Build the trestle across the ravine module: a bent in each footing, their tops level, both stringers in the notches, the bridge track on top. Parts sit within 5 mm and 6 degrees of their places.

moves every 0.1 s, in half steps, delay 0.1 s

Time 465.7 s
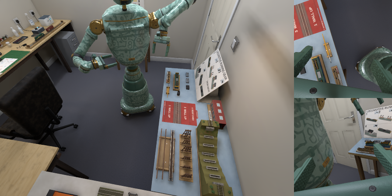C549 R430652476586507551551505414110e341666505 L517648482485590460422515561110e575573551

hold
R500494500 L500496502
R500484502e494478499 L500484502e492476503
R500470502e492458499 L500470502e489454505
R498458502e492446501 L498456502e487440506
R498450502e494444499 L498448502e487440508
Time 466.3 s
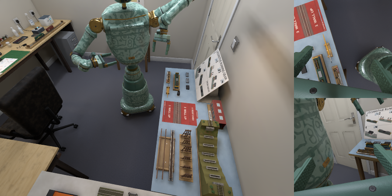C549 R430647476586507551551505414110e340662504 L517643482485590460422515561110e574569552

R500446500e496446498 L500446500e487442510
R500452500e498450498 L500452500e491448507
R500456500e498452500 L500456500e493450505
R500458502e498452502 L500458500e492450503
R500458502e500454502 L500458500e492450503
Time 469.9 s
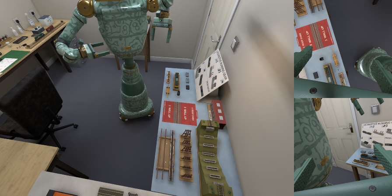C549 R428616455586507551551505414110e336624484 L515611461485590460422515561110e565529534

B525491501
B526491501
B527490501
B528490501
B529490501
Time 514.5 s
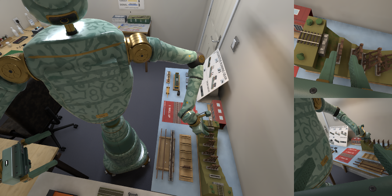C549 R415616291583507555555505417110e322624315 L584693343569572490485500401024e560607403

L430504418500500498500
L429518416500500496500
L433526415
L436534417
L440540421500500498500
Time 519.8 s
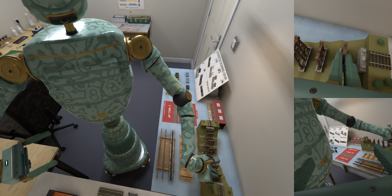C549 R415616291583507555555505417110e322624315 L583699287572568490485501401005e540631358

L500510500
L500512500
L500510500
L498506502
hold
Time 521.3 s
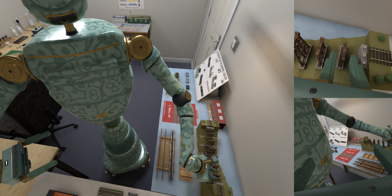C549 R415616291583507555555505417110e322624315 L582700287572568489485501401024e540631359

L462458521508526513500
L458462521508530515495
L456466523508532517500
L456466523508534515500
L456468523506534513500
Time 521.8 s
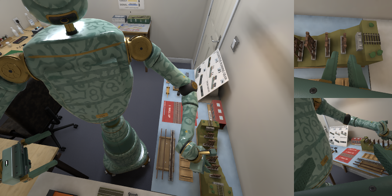C549 R415616291583507555555505417110e322624315 L571688292560577479463503407019e550626373

L456472521504534514500
L454476524503536512500
L454480524501538510500
L455486526501536508500
L453490526499536508500
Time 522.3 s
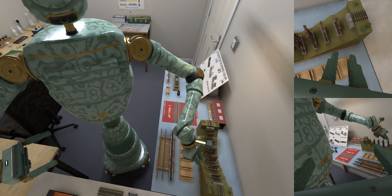C549 R415616291583507555555505417110e322624315 L559681298543583465435501424019e558616384

L451496526497538506500
L453500524495538505500
L453508524494536503500
L453514526494536503500
L453520526492538501500
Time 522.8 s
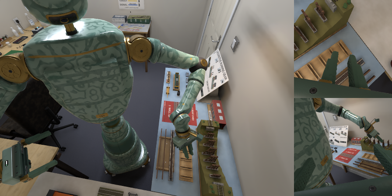C549 R415616291583507555555505417110e322624315 L547680305526583451414496448019e562607393

L453524526490536499500
L453530526488536499500
L453534526488536497500
L455538526485534496500
L453542526485534496500
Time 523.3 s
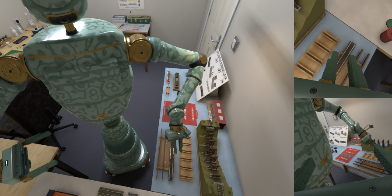C549 R415616291583507555555505417110e322624315 L535687312508578438402494479019e562605398

L453544528485534496500
L455544526483532494500
L460540523483528494500
L466534520487522493500
L479520513492514497500
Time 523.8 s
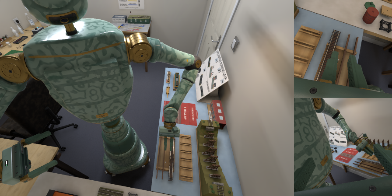C549 R415616291583507555555505417110e322624315 L523698318492568427400497508019e557613404

L493508505496506498500
hold
hold
hold
L501522506502500500500
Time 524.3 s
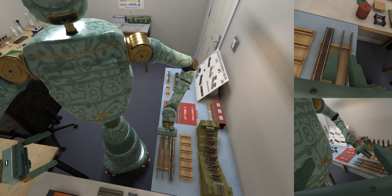C549 R415616291583507555555505417110e322624315 L521701320489566425401499515019e555616406

L501548510506500499500
L502572516508498499500
L502580518510498499500
L500574516
L501556508504500500500
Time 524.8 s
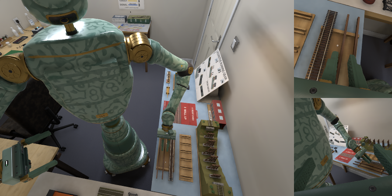C549 R415616291583507555555505417110e322624315 L521716323490570429401499514019e550624406

L501546506
L500538502
L500524502
hold
hold
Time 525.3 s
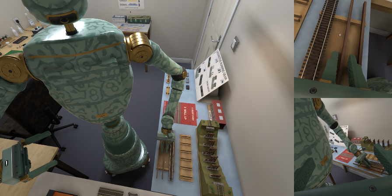C549 R415616291583507555555505417110e322624315 L521726324490571430401499514019e543632407

hold
hold
L500498500500500500481
hold
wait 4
L500478500
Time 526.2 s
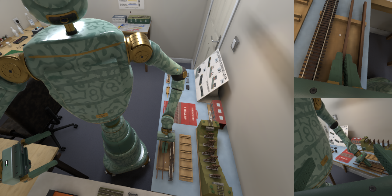C549 R415616291583507555555505417110e322624315 L521726324490571430401499514005e543632407

L504456500
L524436497
L546426494
L569426490
L583430490
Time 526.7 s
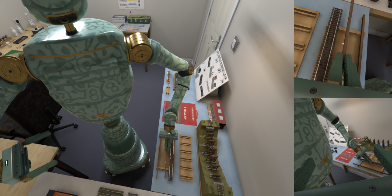C549 R415616291583507555555505417110e322624315 L526714323490571430401499514005e552621405

L591436487
L593442489
L597446488502500498500
L599450488
L603452486500500500500
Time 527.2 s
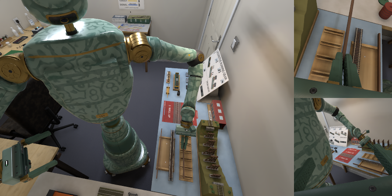C549 R415616291583507555555505417110e322624315 L549698320490571431401499514005e561604405

L603458490
L605462489
L607470487
L605484487
L599502488
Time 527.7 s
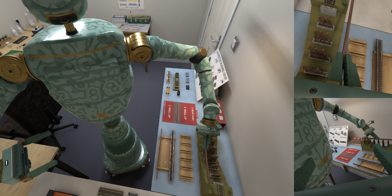C549 R415616291583507555555505417110e322624315 L577688316489571431401499515005e562601405

L566524492
L530538496
L506530499502500498500
L500514502
hold
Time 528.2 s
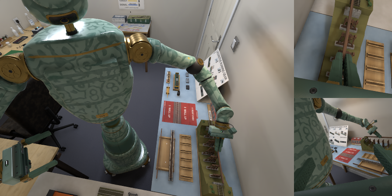C549 R415616291583507555555505417110e322624315 L591693314489571431401499515005e559612398

L498500500
hold
hold
L500502498
L500504496
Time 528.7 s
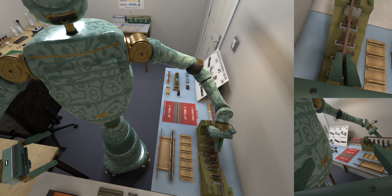C549 R415616291583507555555505417110e322624315 L591693314490572431401500515005e559612398

L498506496504500502500
L498508498506500499500
L500506496
L499506492502500500500
L499506494500500500500
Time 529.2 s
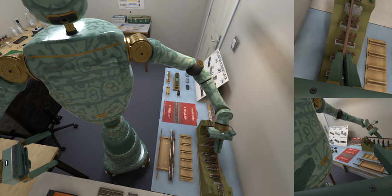C549 R415616291583507555555505417110e322624315 L591695313490573433401500515005e559613396

L500508498496500500500
L500510500494500501500
L500510500
L498512502498498500500
L498512502
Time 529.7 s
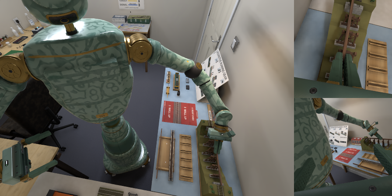C549 R415616291583507555555505417110e322624315 L591697313489572431401499515005e557616395

L500508502498500500500
hold
hold
hold
L498500500500500500515
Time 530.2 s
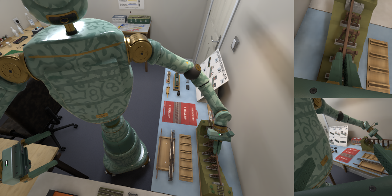C549 R415616291583507555555505417110e322624315 L591699313489571430401499515005e556618394

L498500500500500500505
L500500500
hold
L500488500
L500470500
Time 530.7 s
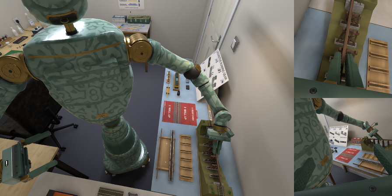C549 R415616291583507555555505417110e322624315 L591699313489571430401499515010e556618394

L488454501500500500509
L464450504498500500500
L434460506
L408478507496500500500
L396496506
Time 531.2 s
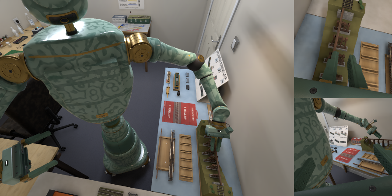C549 R415616291583507555555505417110e322624315 L584689314490570430401500514019e560607402

L392506509
L392512509496502502500
L394516509
L394518507496500500500
L394520507
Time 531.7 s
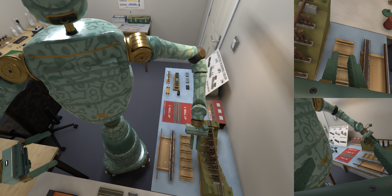C549 R415616291583507555555505417110e322624315 L557691316489569428401499514019e561602407

L394522507498502500500
L394524509498502500500
L395526511496500500500
L396526508
L406522507e471556508
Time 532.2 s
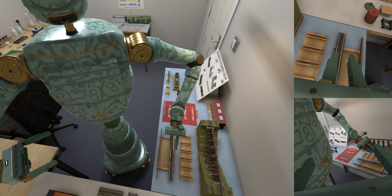C549 R415616291583507555555505417110e322624315 L529697319489567426401500514019e559609405

L426518505e473548507
L454512506498500502500e480530504
L480506502e492512501
L494502503e498504500
hold
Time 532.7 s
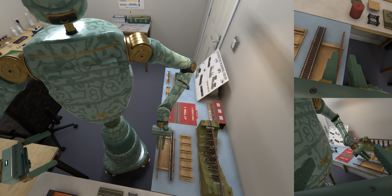C549 R415615291583507555555505417110e322624315 L513701320489565425401499514019e553619406

hold
hold
L501522506504502500500
L501550512508502497500
L502572518510500497500
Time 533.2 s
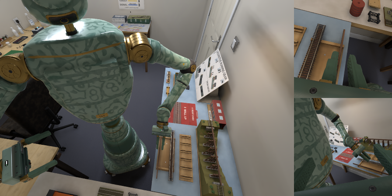C549 R415616291583507555555505417110e322624315 L513704321489567427401499515019e553620406

L502578520510500499500
L502572518508500499500
L501558510506500499500
L501548506
L500538502
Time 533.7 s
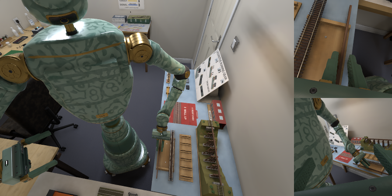C549 R415616291583507555555505417110e322624315 L513722325489572431401500515019e546629405

L500522502
L500508502
hold
hold
L500498500500500500481
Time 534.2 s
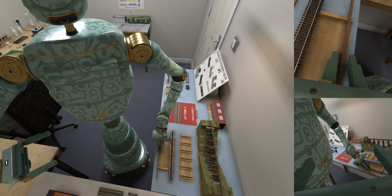C549 R415616291583507555555505417110e322624315 L513726325490572431401499515019e543633405

hold
hold
L500500500
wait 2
L502478500
L506454499
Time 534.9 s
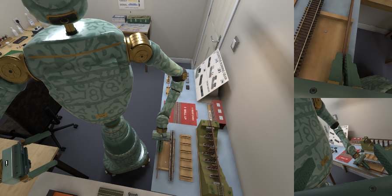C549 R415616291583507555555505417110e322624315 L513726325489572431401499515005e543633405

L528434495
L549426492
L571426489
L587430487
L597434484
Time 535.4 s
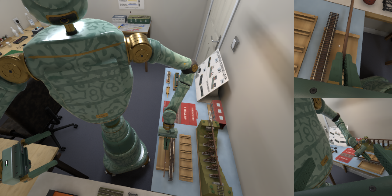C549 R415616291583507555555505417110e322624315 L525708323490572431401500514005e555618404

L599442486
L601446486
L603450486
L603454486
L605458485
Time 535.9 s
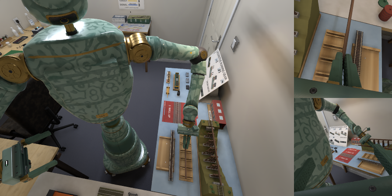C549 R415616291583507555555505417110e322624315 L552694319489572431401499515005e562601404

L607464485
L611470487
L609484487502500498500e502512480
L601500486e497530472
L571522489e491546473
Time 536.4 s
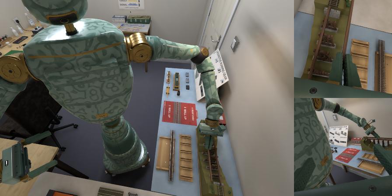C549 R415616291583507555555505417110e322624315 L580687315489572432401500515005e563599403

L534540496500498500500
L508532499
hold
L498502502
hold
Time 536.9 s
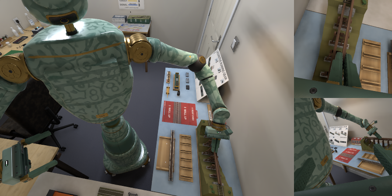C549 R415616291583507555555505417110e322624315 L587693314490572432401500515005e561608398

hold
hold
L500500504502500500500
L503502506504500500500
L502506504504500500500
L500510500504500500500
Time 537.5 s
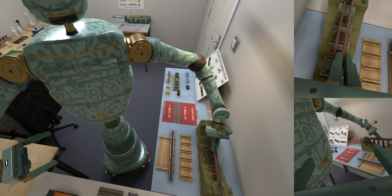C549 R415616291583507555555505417110e322624315 L587693314490573433401500515005e561608398

L497508494504500500500
L499506492
L500506496500500500500
L498508500496500500500
L498510500496500500500
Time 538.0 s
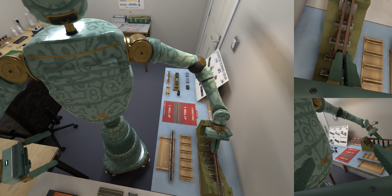C549 R415616291583507555555505417110e322624315 L587695314490575434401500515005e561609396

L500512500496500500500
L500510502496500500500
L498512502
L500508502
hold
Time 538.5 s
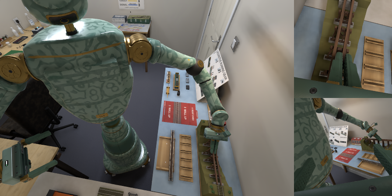C549 R415616291583507555555505417110e322624315 L587698314489572432401500515005e559613396

L500500502500500500500
hold
hold
L500500500500500500514
L500500500500500500505
hold
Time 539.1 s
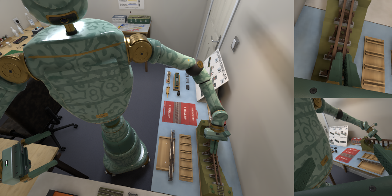C549 R415616291583507555555505417110e322624315 L587699314489572431401500515007e559613396

hold
L500498498
L500480500
L496460500500500500536
L478450501498500500500
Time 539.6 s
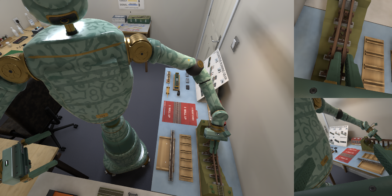C549 R415616291583507555555505417110e322624315 L587697314489572432401499515010e559612397

L454452504496500500500
L426472505496500500500
L404494506496500500500
L394512505496500500500
L394522505494500503500
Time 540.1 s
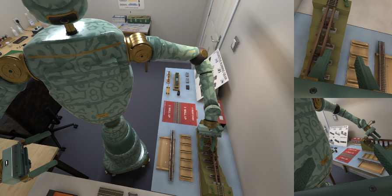C549 R415616291583507555555505417110e322624315 L573689315490571430401500514046e562600404

L396528504494502503500
L396532506494502501500
L400532506496500500500
L402534506496500500500
L422526503496500500500
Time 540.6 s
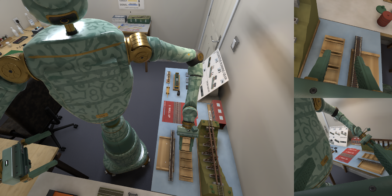C549 R415616291583507555555505417110e322624315 L546696317489567427401500514046e559607407

L442522505
L470512504
L486504500
hold
hold
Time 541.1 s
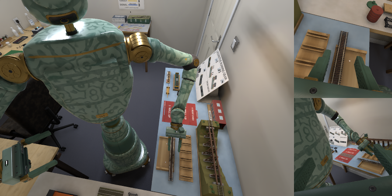C549 R415616291583507555555505417110e322624315 L533701317489566426401500514046e556614407

hold
L501524506
L501550512504500502500
L502572520506500501500
L502578520508500499500
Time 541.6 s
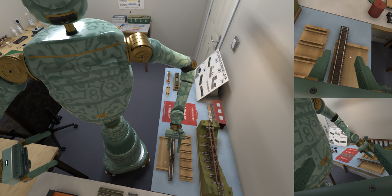C549 R415616291583507555555505417110e322624315 L533707319489567427401499514046e554618408

L500574518506500499500
L501558510504500500500
L499548506
L500538502
L500524502
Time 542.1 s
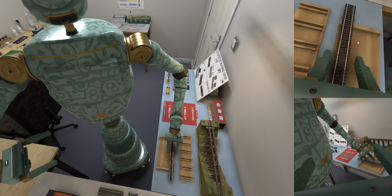C549 R415616291583507555555505417110e322624315 L533724321489570429401499515046e544630408

hold
L500500502
L500500502500500500460
L500500502500500500460
L500500500500500500471
